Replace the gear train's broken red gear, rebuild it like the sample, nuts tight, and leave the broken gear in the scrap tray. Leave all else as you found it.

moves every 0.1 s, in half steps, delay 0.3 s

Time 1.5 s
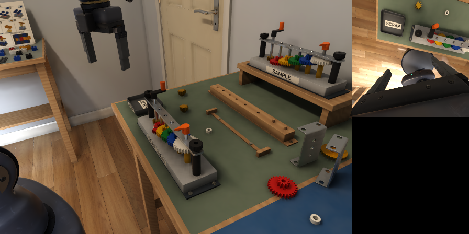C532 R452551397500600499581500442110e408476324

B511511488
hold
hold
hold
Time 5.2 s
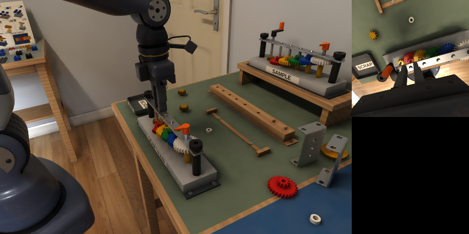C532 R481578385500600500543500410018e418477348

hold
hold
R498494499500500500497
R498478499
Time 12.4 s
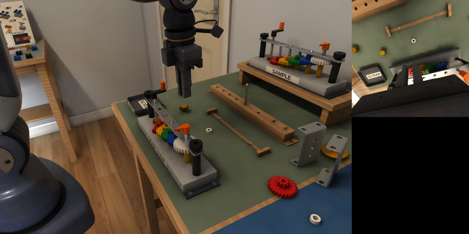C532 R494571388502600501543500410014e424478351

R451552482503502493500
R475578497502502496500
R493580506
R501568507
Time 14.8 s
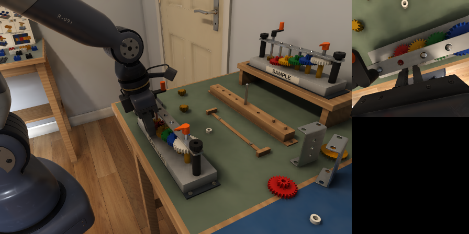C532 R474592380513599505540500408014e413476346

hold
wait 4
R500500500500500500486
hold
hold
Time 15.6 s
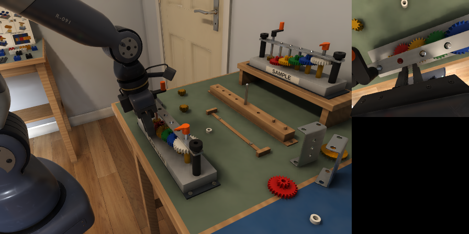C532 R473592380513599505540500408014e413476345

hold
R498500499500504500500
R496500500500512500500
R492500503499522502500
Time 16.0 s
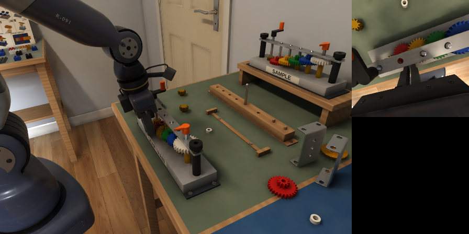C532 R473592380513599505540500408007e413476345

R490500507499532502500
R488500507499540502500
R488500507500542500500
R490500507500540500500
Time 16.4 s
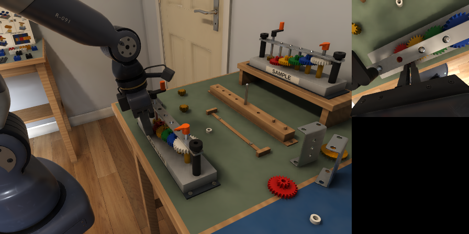C532 R472592381513599503529499404007e412476345

R490500507502538501500
R490500507502534501500
R492500503500526500500
R487500499500516500500
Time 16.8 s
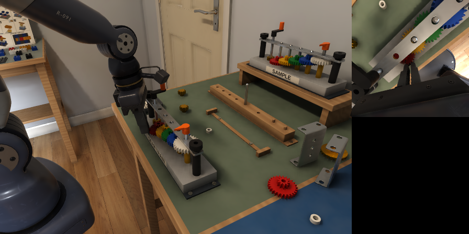C532 R469592382513599499498499400007e412476346

R474500490
R464494483500502500500
R466484484
R469482501500492500500
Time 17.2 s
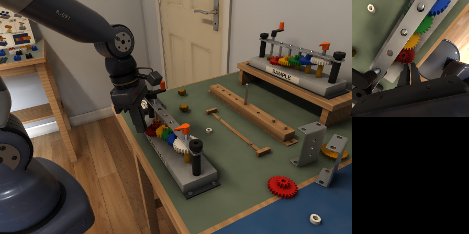C532 R467592383513599497481499402007e412476346

R470488526500482500500
R466494553500472500500
R460498572502462501500
R455500583502456501500
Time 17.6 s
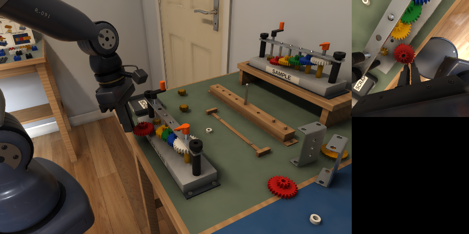C532 R459589382514599497485499401007e405476340

R456498585500454500500
R468498596500456500500
R492500602502462501500
R516502602502472501500
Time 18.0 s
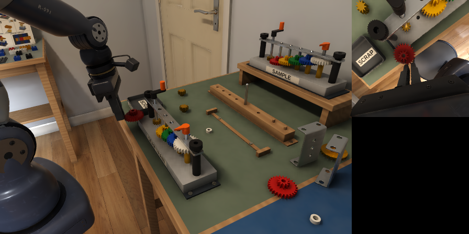C532 R452589395514599501509499400007e406476342

R538502588500484500500
R543500564500492500500
R537500544
R522500524
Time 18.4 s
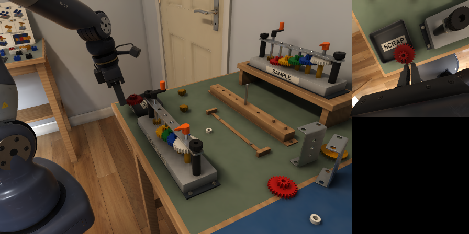C532 R450589419513599504537499407007e412477355

hold
hold
R501498498
hold
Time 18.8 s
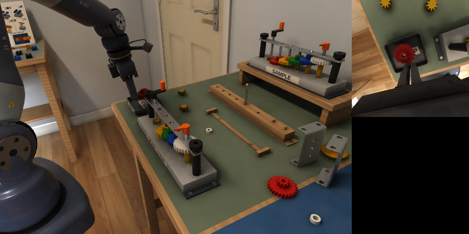C532 R456589427513599504540499408007e418480365

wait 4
R501510498
R503522499
R503532499
R503536499
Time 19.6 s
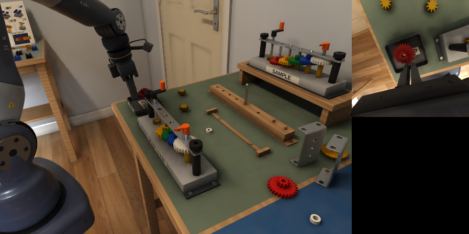C532 R457589427513599505540499408007e418480365

R503530499
R501520498
R500508500
hold
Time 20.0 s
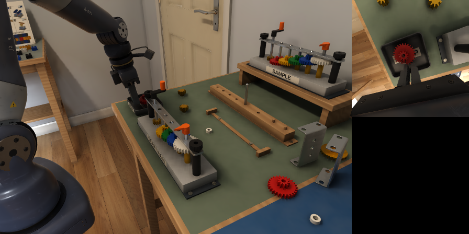C532 R457596427513599505540499408007e420481369

hold
hold
R499502497502500501519
hold
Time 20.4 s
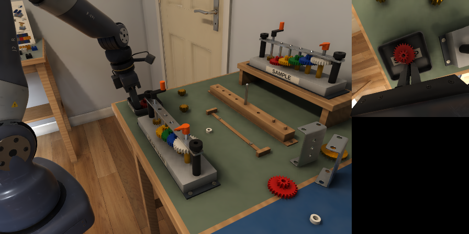C532 R457598428513599505540499408007e421482370

hold
hold
R500500500
hold
hold
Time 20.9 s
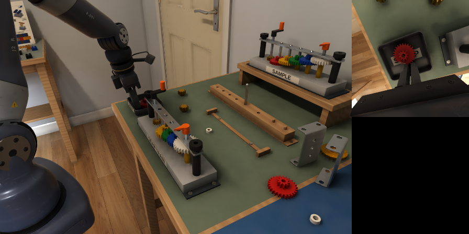C532 R457598427513599505540500408010e421482370

hold
R501488498
R501470498
R508448488
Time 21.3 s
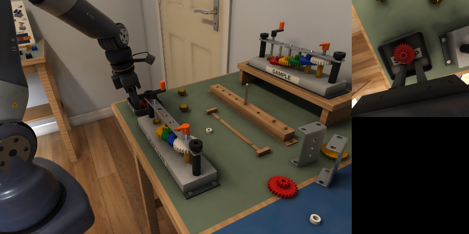C532 R457599428513599505540500408026e421482370

R522426473
R535416459500502500500
R543418450
R550418444498502499500
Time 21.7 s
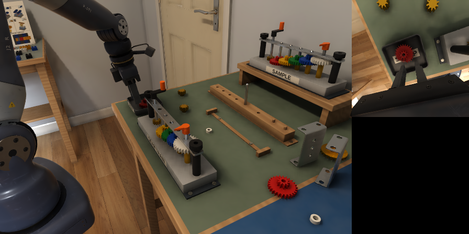C532 R459590426513599506540500408026e419480366

R551418442498504499500
R551420442
R549422441
R553426439500502500500
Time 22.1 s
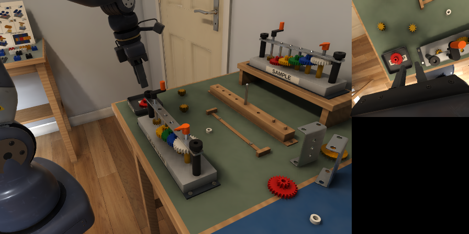C532 R468572415513599505538500408026e414477353

R558436432500504500500
R565454427498504499500
R569472424
R572486421498504499500
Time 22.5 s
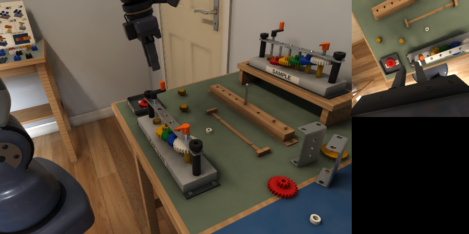C532 R480556402513599506536500407026e410476345

R572496421
R573500419498504499500
R574504418498504499500
R573510419498504499500
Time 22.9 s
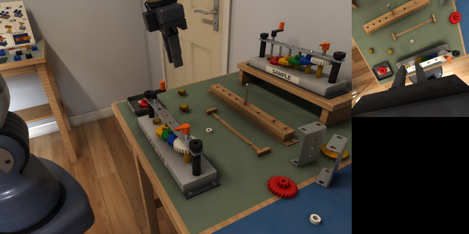C532 R493550388513599505534500406026e412476344

R570522422
R568538426500504500500
R563552432
R558564437499502497500
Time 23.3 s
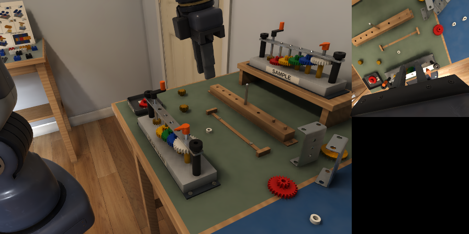C532 R511551368513599504532500405026e420477345

R555574440499504497500
R551576442
R551578442498502499500
R550572446498502499500
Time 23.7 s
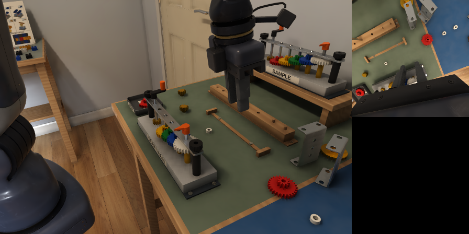C532 R524564353513599504530500405026e433480344

R545568451
R534552461500502500500
R523534473
R514518484
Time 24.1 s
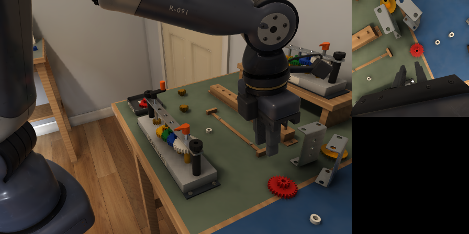C532 R535580340513599504528500404026e448486341

R505506494
hold
R497500501
hold
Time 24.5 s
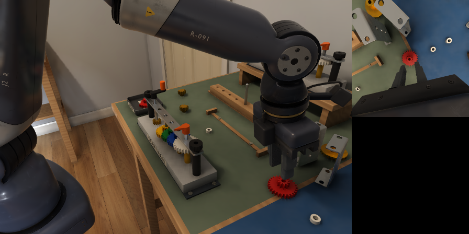C532 R540587335513599504527500404026e456491338

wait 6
R497498501
hold
hold
hold
R491510496500498500500
R481522493500494500500
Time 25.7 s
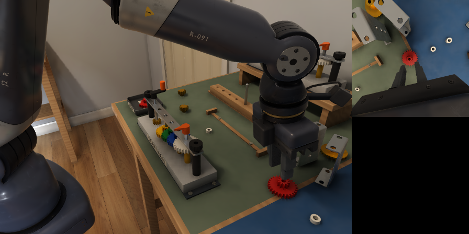C532 R540587335513599503527500404026e456491338

R472534489501492498500
R468542487501490498500
R479540492500492500500
R494534499
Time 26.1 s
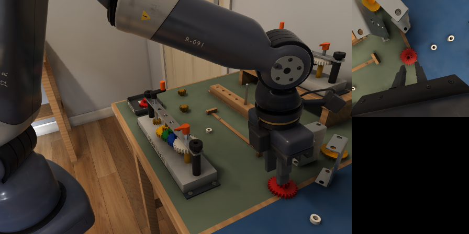C532 R537591334513599504530500405026e456491338

R505522503
R511508505
R507502503
R502500501
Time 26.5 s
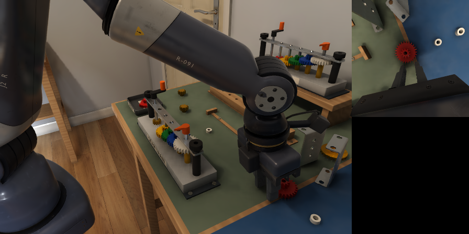C532 R534599333513599505534500406026e457491337

hold
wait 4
R498498499498500499474
hold
R499498502500500500500
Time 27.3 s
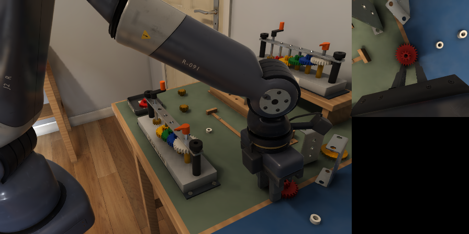C532 R535600334513599505534500406026e458492337

hold
R497490501
R492470503
R479448512500504500500
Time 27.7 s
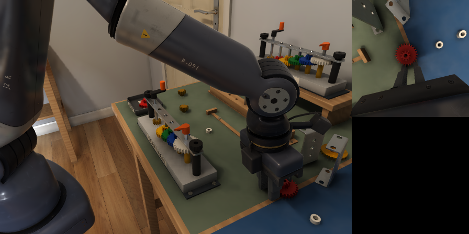C532 R535600334513599504534499406019e458492337

R458430524500508500500
R444420534500510500500
R437416537502512501500
R434418537501512503500
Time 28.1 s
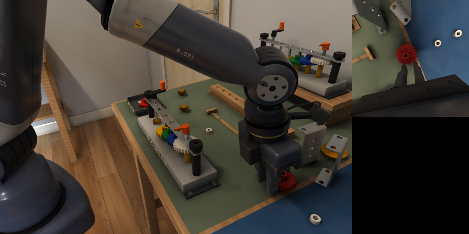C532 R534595334513599504534499406019e454489338

R433420539499512502500
R426432545499514502500
R417454550502514501500
R410474555502516501500
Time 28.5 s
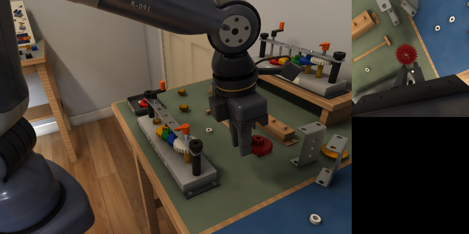C532 R520576343514599503525500403019e436481341

R407490558501518503500
R407500558501518503500
R404502559501518503500
R404500559502518501500
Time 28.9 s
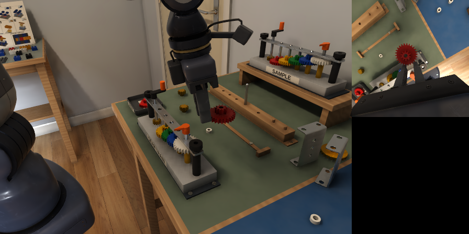C532 R503565353514599501514499401019e416476342

R407500556502518501500
R407502558501518503500
R410508555501516503500
R425526547501514503500
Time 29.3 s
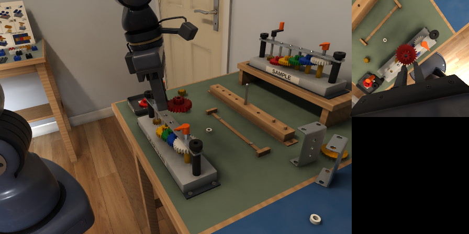C532 R482565366514599499500499400019e400476339

R449554534501510503500
R473576520
R489588508
R499576502
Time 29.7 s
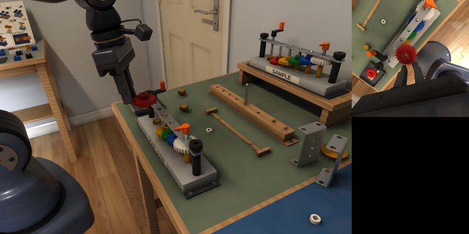C532 R463567377513599497488499401019e393477332

R503556499
R501532498
R500512500
hold
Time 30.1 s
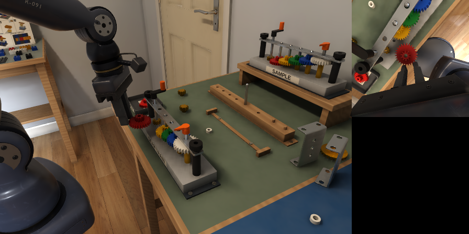C532 R460584380512599497486499401019e401476337

hold
hold
hold
hold
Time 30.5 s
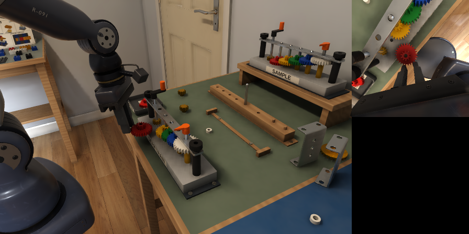C532 R460589380512599497486499401019e404476339

R503500499
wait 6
R507512499500498500500
R513522500500494500500
R522518506
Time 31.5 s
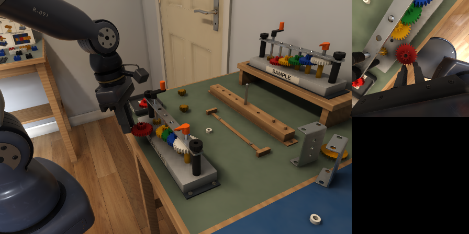C532 R460589380512599498486499401019e404476339

R527506513
R531500514
R529500514501498498500
R519500507501492498500
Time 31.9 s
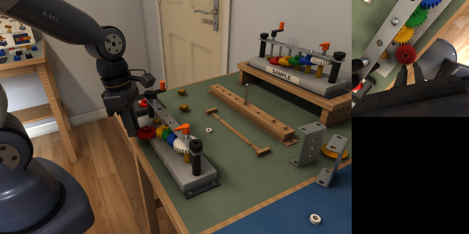C532 R463592381512599498488499401019e408476343

R511498501500484500500
R507500494500476500500
R508500493500468500500
R511500492500464500500
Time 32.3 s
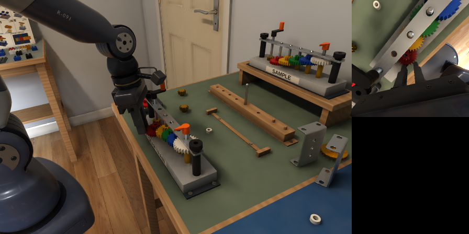C532 R468592383513599499493500400019e412476346

R511498494500466500500
R511498494500468500500
R513500495500468500500
R511500496500476500500
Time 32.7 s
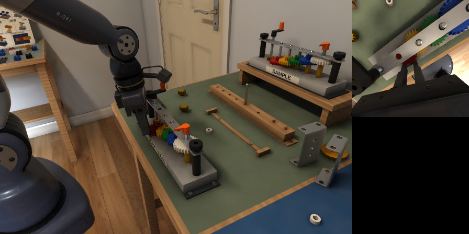C532 R470592382512599502517500401019e412476346

R505500498500484500500
R503500499
hold
hold
